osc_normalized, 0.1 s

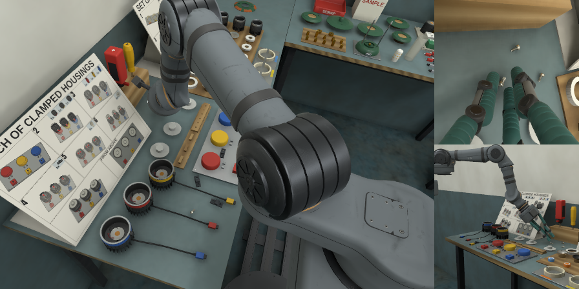R 598 -443 836, 41 -53 -74, 45 -59 67, 20. Base. Camera 272 199 1521, 10 -62 -78, -95 -28 10

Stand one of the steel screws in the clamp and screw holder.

[0.001, -0.012, -0.024, -0.001, 0.000, -0.005, 0.69, 0.000, 0.000, 0.000]
